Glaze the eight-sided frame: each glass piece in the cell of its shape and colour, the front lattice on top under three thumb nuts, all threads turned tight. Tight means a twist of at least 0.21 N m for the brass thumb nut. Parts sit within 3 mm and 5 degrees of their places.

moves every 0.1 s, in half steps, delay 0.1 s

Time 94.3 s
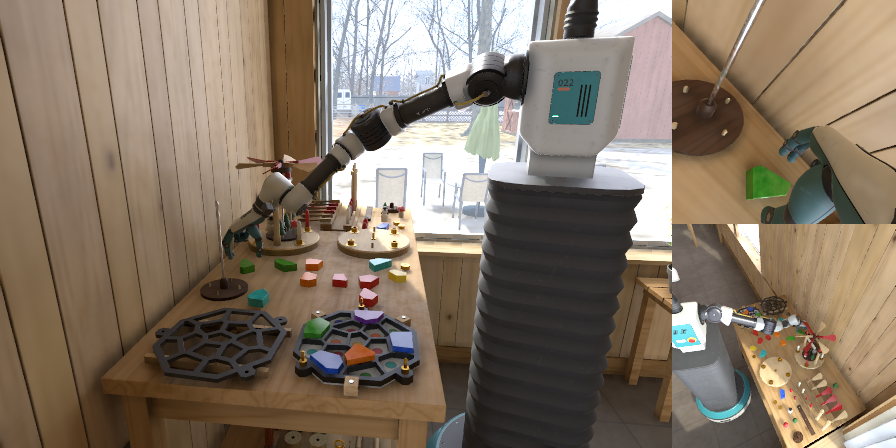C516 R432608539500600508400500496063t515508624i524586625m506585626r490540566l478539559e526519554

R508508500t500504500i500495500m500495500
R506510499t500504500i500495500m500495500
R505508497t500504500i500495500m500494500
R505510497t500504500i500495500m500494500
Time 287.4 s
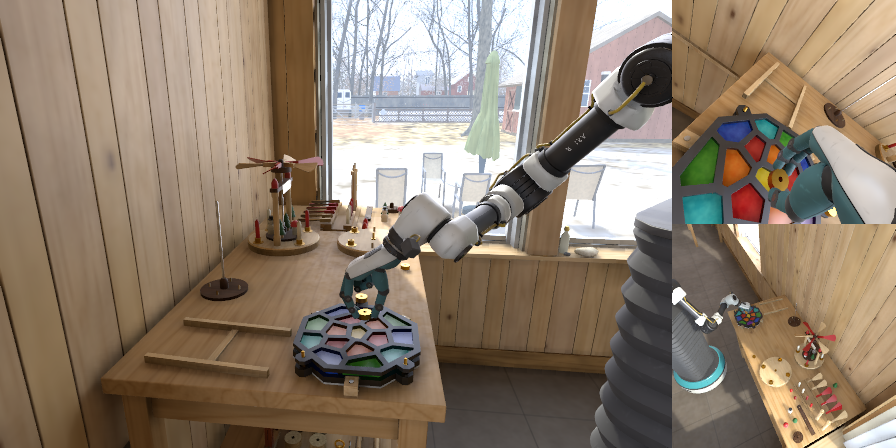C516 R513599436500600500402500521021t515528625i524562626m506564626r490543556l478542551e604547479

hold
hold
hold
R503496495500492500500
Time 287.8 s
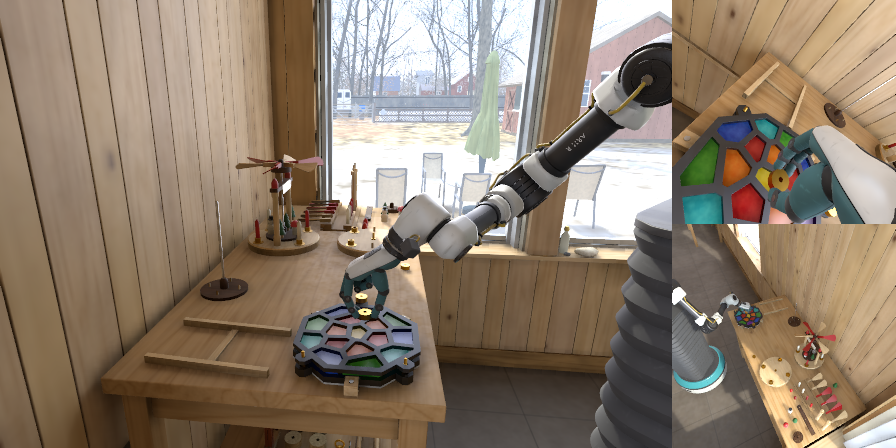C516 R513599436500600500402500521020t515527624i524562625m506563625r490543556l478542551e604547479

R506496491500484500500
R507496487500472500500
R509496486500464500500
R510498484500460500500
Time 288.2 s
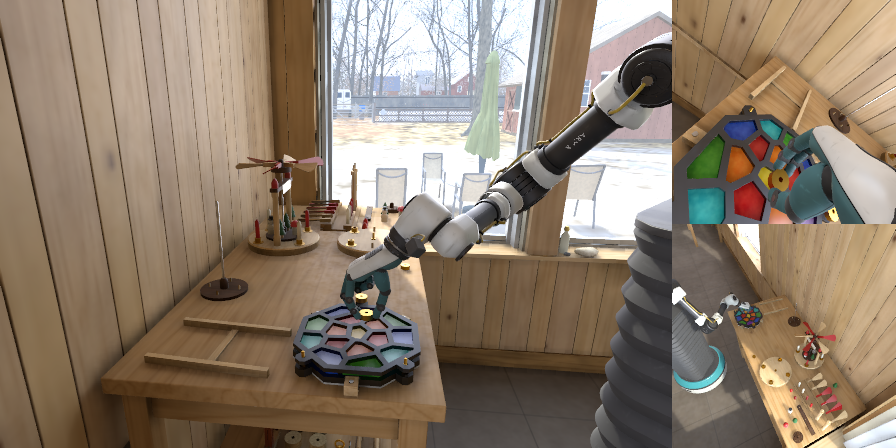C516 R514599435500600500400500509020t516527624i524562625m506563625r490543556l478542551e603544483

R512498484500458500500
R510498484500458500500
R510496482500458500500t500511497m501497499
R510496482500458500500
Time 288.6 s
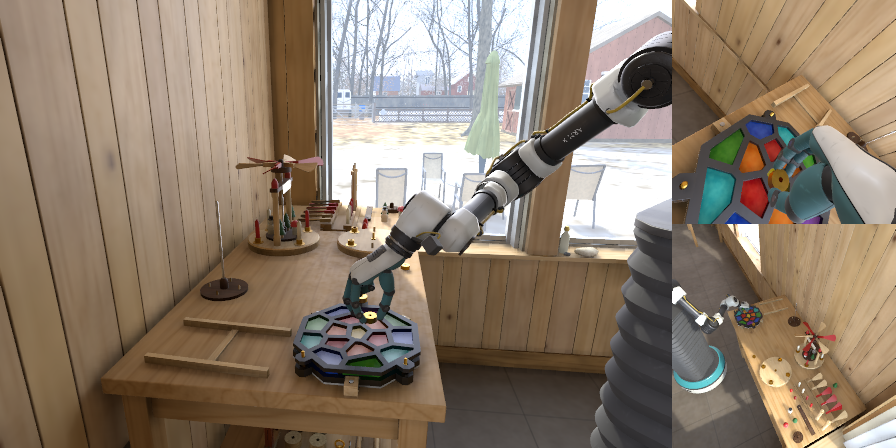C516 R516599433500600501401500485020t516527624i524562625m506563625r490543556l478542551e602539487

R512496482500458500500
R510496482500458500500
R510496482500458500500
R510496482498458500500
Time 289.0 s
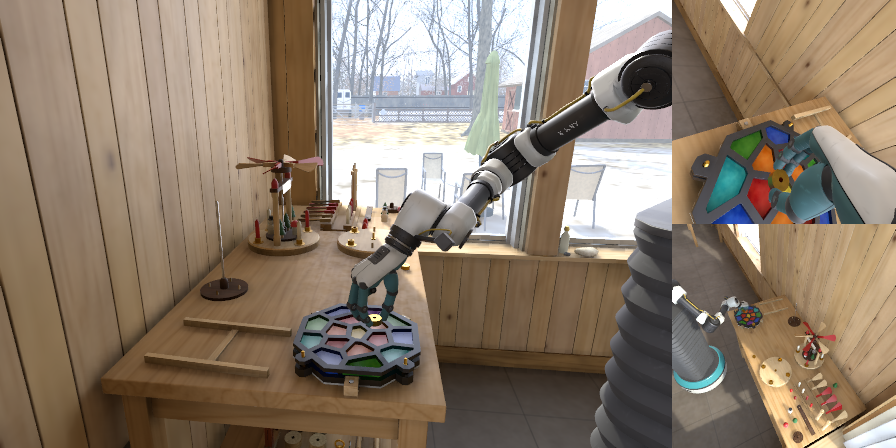C516 R518599430500600501409500458021t514527624i524562625m507563625r490543556l478542551e600532491

R510498484498458500500
R512498484500458500500
R512496484500458500500
R510496482500458500500
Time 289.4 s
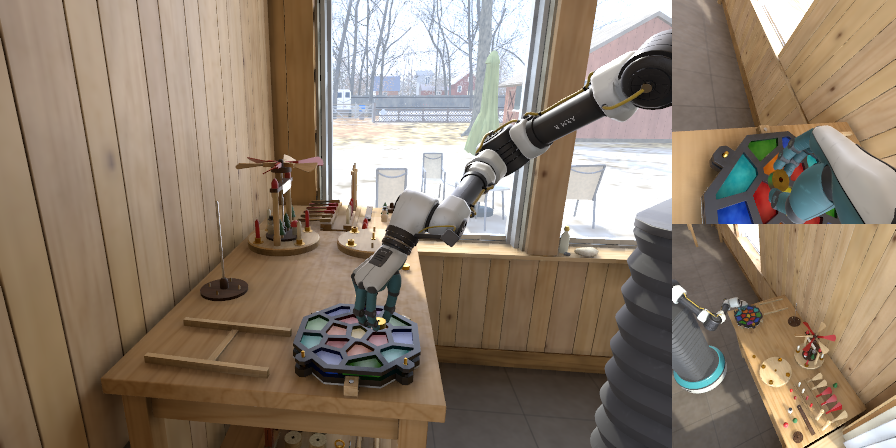C516 R520599427500600500426500433021t514527624i524562625m507563625r490543556l478542551e596526493

R510496484500458500500
R510498484500458500500
R512496484500456500500t503511497
R512496482500456500500
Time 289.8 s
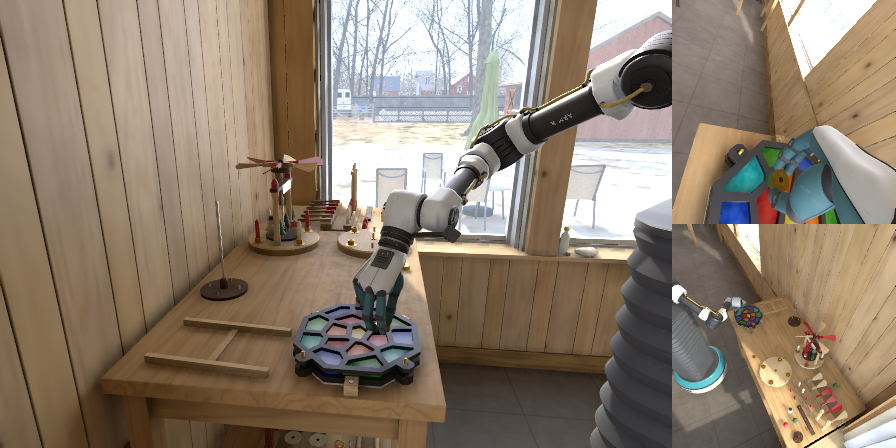C516 R522599424500600500447500415021t514527624i524562625m507563625r490543556l478542551e592524492

R512496482500456500500
R512498482500458498500
R512498482500458498500
R512496482500458500500
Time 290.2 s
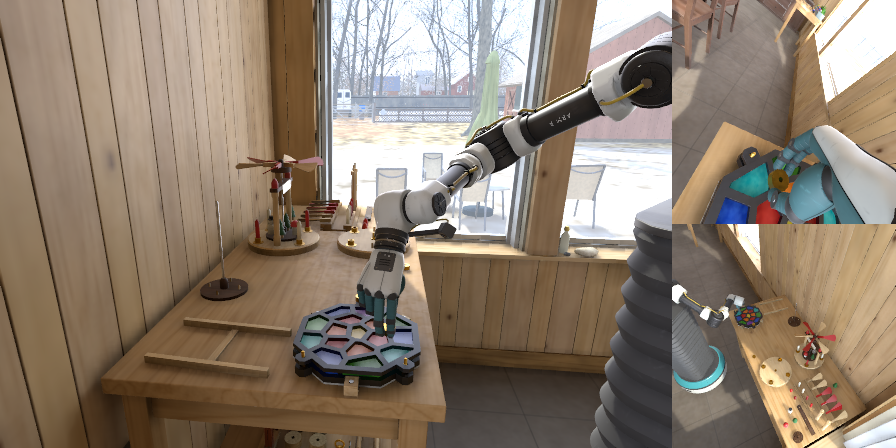C516 R523599421500600500470500405021t516527624i524562625m507563625r490543556l478542551e590526489

R510496484500456500500
R510496484500456500500
R510496482500456500500
R512496482500458500500
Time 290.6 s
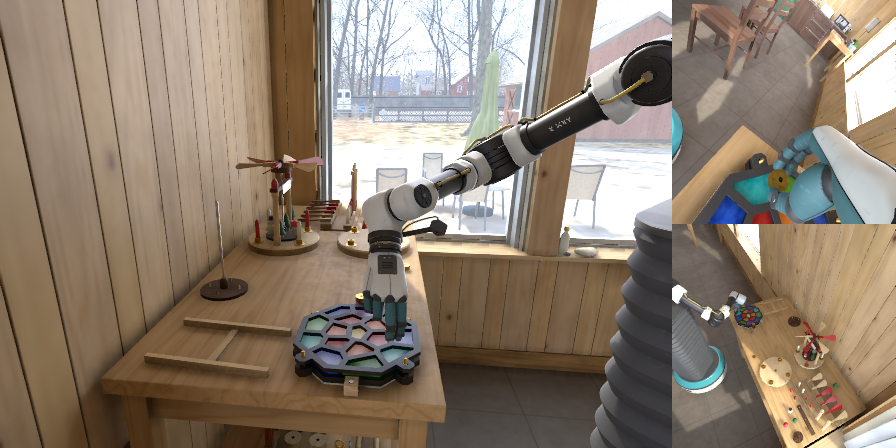C516 R525599418500600500497500400021t516527624i524562625m507563625r490543556l478542551e589532484

R512496482500458500500
R512498484500458500500t500511498
R512498484500458500500
R512496484502458500500
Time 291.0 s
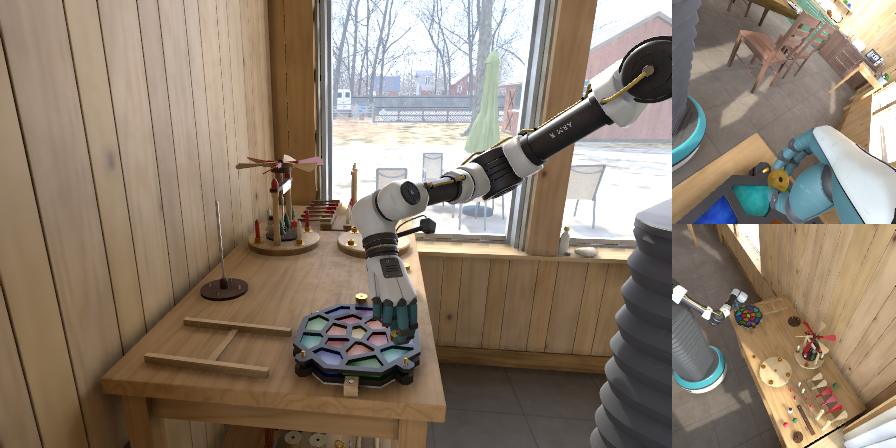C516 R527599415500600499529499404021t515527624i524562625m507563625r490543556l478542551e586540474

R512496484502458500500
R510496484502462500500
R509498486500466500500
R507496489500476500500
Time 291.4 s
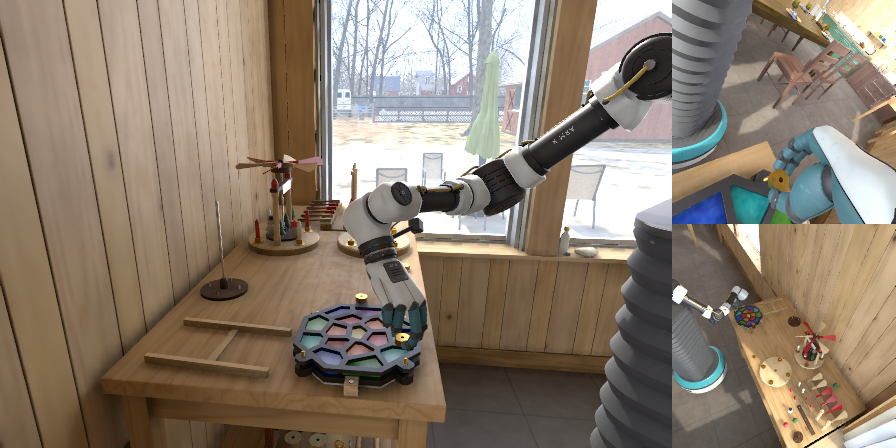C516 R529599412500600500552500415021t514527625i524562625m507563625r490543556l478542551e584545465

R506496493500484500500
R505496497502492500500
Rt502512497
hold
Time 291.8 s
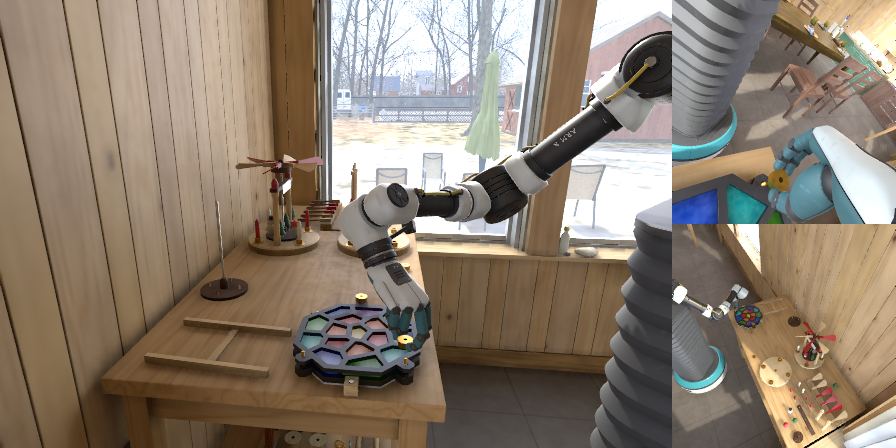C516 R530599411500600500561500421021t514527625i524562625m507563625r490543556l478542551e584546462

hold
R502512498
R504526499
R506528499
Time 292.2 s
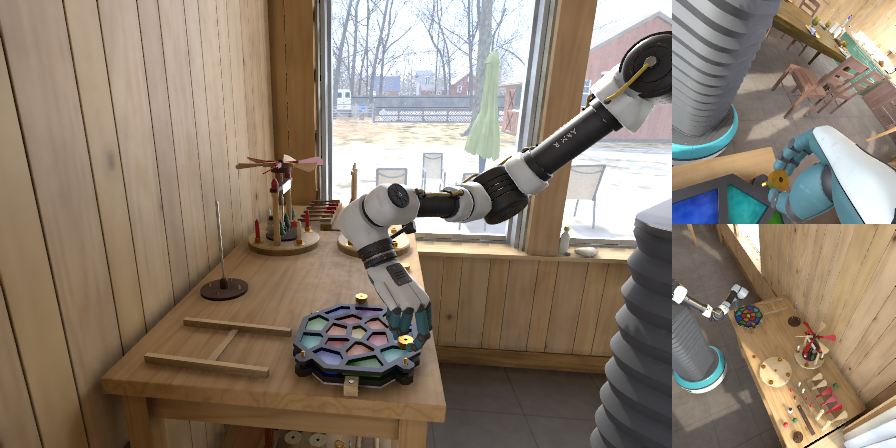C516 R530600411500600500561501421021t515527624i524562625m507563625r490543556l478542551e584547462

R504520499500500500500
R502514498
R500510498
R502508500
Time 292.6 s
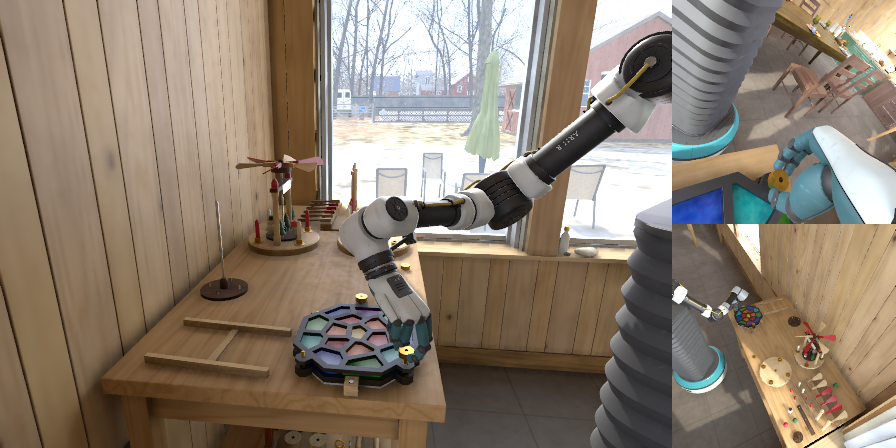C516 R531605411500600500561500421021t515527624i524562625m507563625r490543556l478542551e585549459

R502508500500508500500
R502506500500546500500
R502500500500588500500
R502498500500610502500
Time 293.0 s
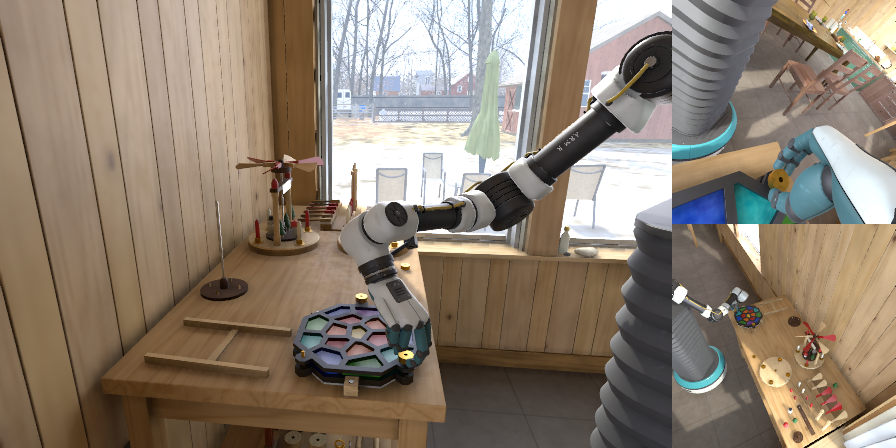C516 R530607411500600500553500415020t515527624i524562625m507563625r490543556l478542551e586549461

R502498500500610502500
R502498498500586502500t504510498
R502496498498548500500
hold
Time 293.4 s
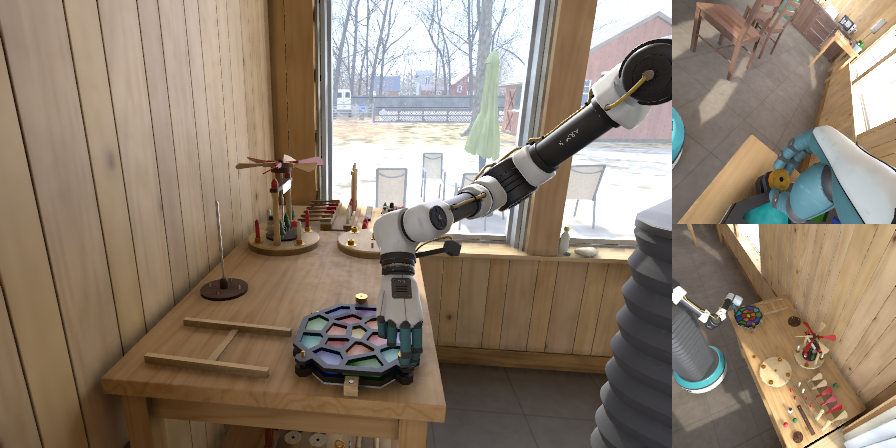C516 R531607411500600500486500401021t514528624i524562625m507564625r490543556l478542551e597543479

R502498498500504500500
R502498498
hold
R504498501t503508498i499494498
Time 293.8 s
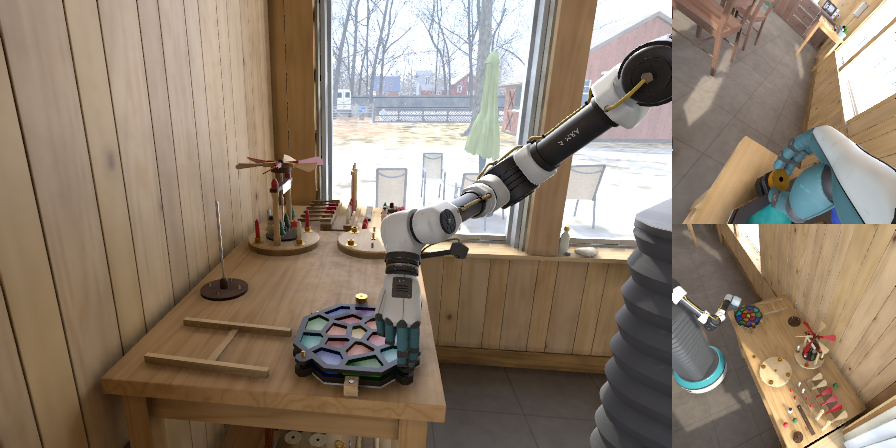C516 R530607411500600500482500402021t515528624i524562625m507564625r490543556l478542551e597543480

R515498505t501503500i500498500m500499500
R520498511t500499500i500501500m500501500
R491500521t500496500i500503500m500503500
R453500524t500494500i500505500m500501499
